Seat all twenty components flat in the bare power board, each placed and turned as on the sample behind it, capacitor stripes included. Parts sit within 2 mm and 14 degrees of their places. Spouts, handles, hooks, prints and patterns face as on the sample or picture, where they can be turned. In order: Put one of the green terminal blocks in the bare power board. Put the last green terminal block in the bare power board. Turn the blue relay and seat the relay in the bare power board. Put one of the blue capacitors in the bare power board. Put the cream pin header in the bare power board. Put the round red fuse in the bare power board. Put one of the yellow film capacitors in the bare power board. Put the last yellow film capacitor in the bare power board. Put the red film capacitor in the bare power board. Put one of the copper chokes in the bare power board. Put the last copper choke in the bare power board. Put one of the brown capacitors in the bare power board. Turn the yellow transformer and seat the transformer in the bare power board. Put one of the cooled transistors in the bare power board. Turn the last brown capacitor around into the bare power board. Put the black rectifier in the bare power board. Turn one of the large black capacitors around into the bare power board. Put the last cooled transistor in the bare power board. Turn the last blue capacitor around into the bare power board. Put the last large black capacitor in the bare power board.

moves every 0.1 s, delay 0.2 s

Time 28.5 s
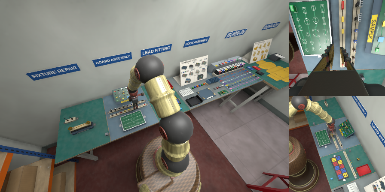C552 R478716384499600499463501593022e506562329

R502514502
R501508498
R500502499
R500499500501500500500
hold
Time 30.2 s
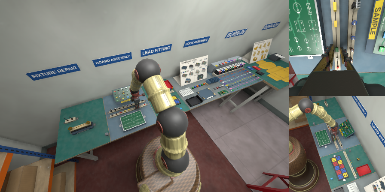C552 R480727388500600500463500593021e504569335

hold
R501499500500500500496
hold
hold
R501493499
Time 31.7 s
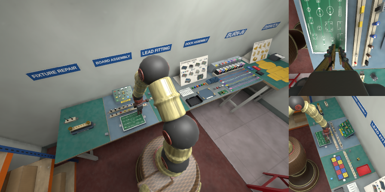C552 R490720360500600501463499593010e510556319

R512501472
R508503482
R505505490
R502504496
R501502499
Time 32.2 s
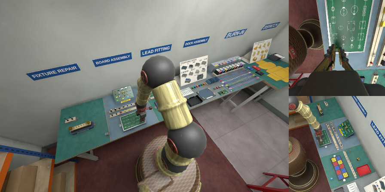C552 R495721348500600500463500593010e511554315

R501500499
hold
hold
R501499500
hold
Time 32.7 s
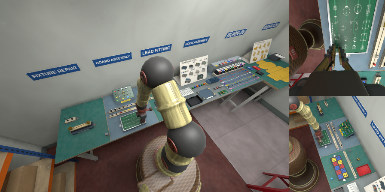C552 R495723347500600500463500593010e511554315

hold
hold
hold
R501499500
hold
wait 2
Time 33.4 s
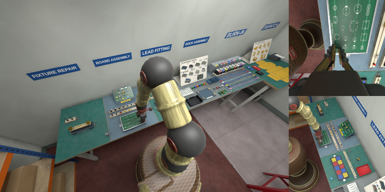C552 R495723348500600500463500593010e511555315

R501499499
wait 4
R501500499
R501502499
R501504500
R501503500
R501502500
hold
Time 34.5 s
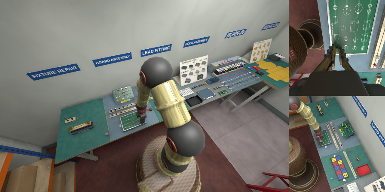C552 R495725347500600500463500593010e510556317

R501501499
Re498502508
hold
hold
R501501499500500501510
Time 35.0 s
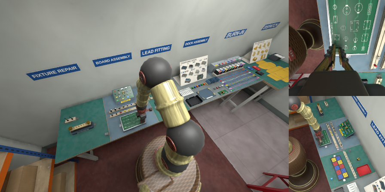C552 R495725348500600500463500593010e510556317

R501501499500500501506
hold
hold
hold
hold
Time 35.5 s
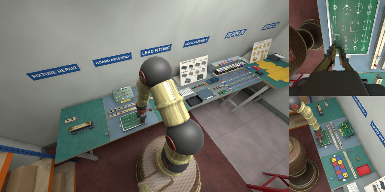C552 R495725347500600500463500593016e510556318

R502498499
hold
hold
hold
R501493500
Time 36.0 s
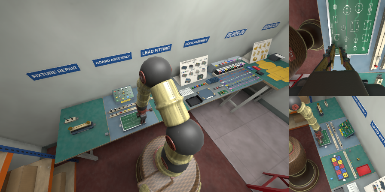C552 R495725347500600500463500593016e510556317

R501486499500500500513
R503477500
R506474500500502500500
R516478505500507500500
R528486510500513500500
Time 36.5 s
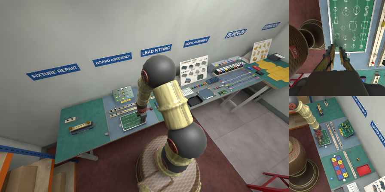C552 R496717348500600500464500593017e514550312

R540493514500518500500
R547497516500521499500
R549499517500523499500
R550499517500523499500
R550499517500523499500
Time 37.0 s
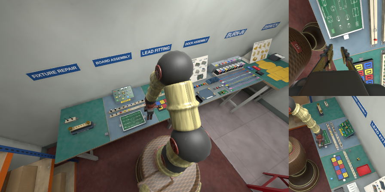C552 R516714355499600500496500600029e526548313

R550499517500523499500
R550499518500523499500
R550499517500524499500
R549499518501524498500
R549499517501523498500
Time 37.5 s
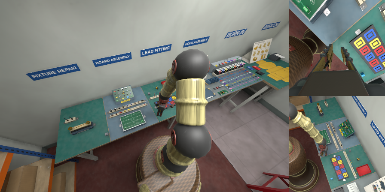C552 R544714365499600500542501591029e540550318

R549499517500523499500
R550498517500523499500
R549498517500523499500
R549499517500524498500
R549499517500524498500
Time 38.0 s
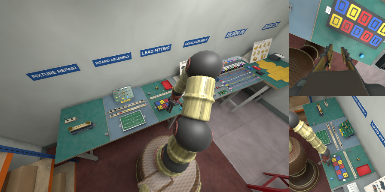C552 R568714374498600500573501569029e553554322

R548499517500523499500
R545501516501521499500
R540505513501519499500
R528511509500513498500
R515517505500507499500
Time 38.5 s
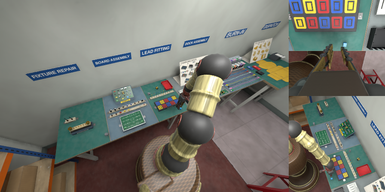C552 R592715382499600500594501534029e566560327

R505517502500503499500
R500513500
R499506499501500499500
R499502498
hold
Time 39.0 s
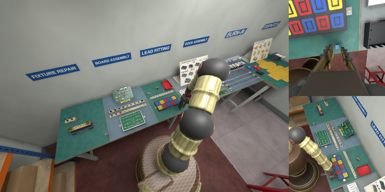C552 R596723384500600499596501528029e570566331

R500499499
hold
R499499499
hold
hold
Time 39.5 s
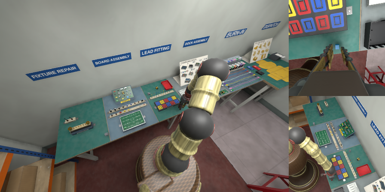C552 R596724384500600500596500528029e570566331

hold
hold
hold
R499498498
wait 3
R499499499
hold
hold
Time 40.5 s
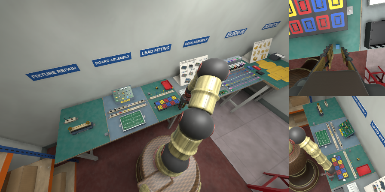C552 R596724384500600500596500528029e570566331

hold
R501501501
R502505503
R501509502
R500510500500500500482
R499508499
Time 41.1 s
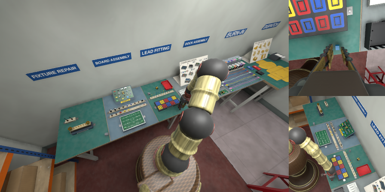C552 R596726385500600500596500528029e571569333

R500503499
R500500499
hold
hold
hold
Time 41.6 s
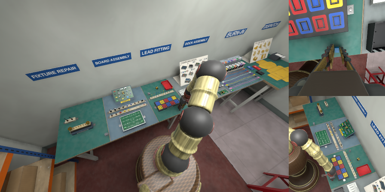C552 R596729385500600500596500528016e571570334

R499492499
R499484498500500500494
R496475497501501500500
R491471495500503500500
R477474490500508500500
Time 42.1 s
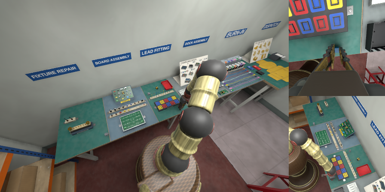C552 R596725384500600500596500528015e569566331

R463481486500513500500
R453490482500517500500
R450496481500518501500
R450499480500518501500
R450499480500519501500
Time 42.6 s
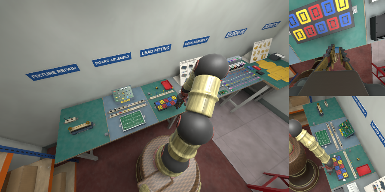C552 R579716379501600500600499507015e557557325

R449499480500519501500
R449499480500519501500
R449499480500519501500
R449499480500519501500
R449499481500519501500
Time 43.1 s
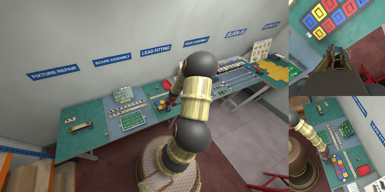C552 R553716369501600500596499472015e543553320

R448499481500518502500
R448499480500518502500
R449499480500519501500
R449499481500519501500
R449498481500519502500
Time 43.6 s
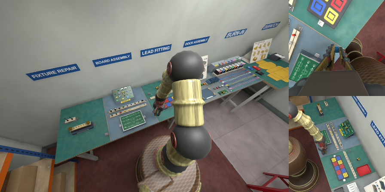C552 R523716358501600500579499438015e529550315

R449499480500519502500
R450499480499519502500
R451499482499518501500
R453500483500517501500
R460503485500514502500
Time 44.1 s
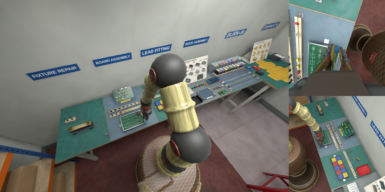C552 R499716349501600500556500417015e514550310

R470507488500511502500
R483510494499507501500
R493511498499503501500
R499507500
R501502500
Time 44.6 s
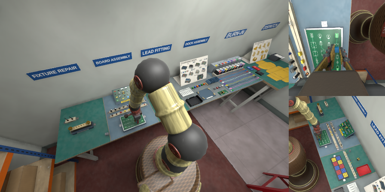C552 R483719343501600500538500408015e505553310

R501500500
hold
hold
hold
hold
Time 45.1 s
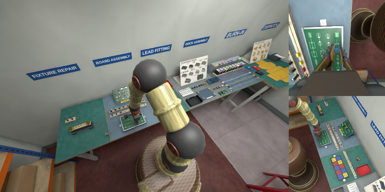C552 R482721343500600500538500407015e505554311

hold
hold
R503499500
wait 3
R505499501500501500500
R508500502
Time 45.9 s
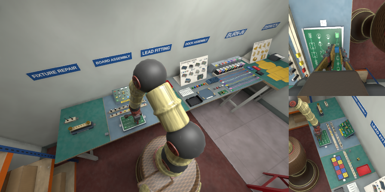C552 R483722343500600500538500407015e505554311

R507500501
R504500500
hold
hold
hold
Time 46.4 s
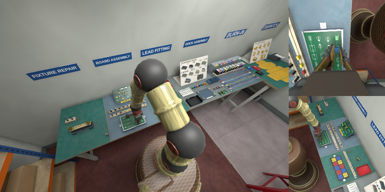C552 R485722344500600500537500407015e506555312

hold
R501499499
R500500499
R500502499
R500504499
R501504500
R501502500
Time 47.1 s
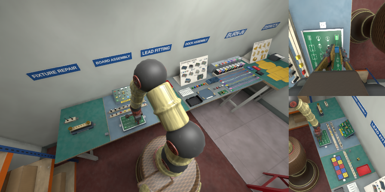C552 R485724344500600500537499407015e505556313

R501501500
hold
hold
R501501499501500500510
R501501499501500500505
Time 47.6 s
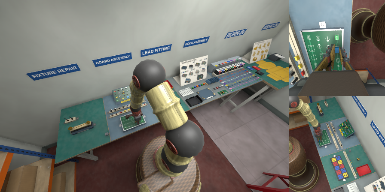C552 R484724344500600500537500407015e505556314

hold
hold
hold
hold
hold
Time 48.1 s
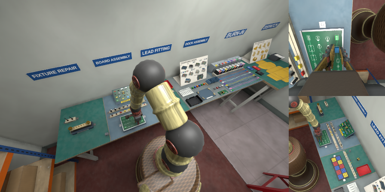C552 R484725344500600500537500407020e504556313

hold
hold
hold
hold
R501492500
R501484500500500500504
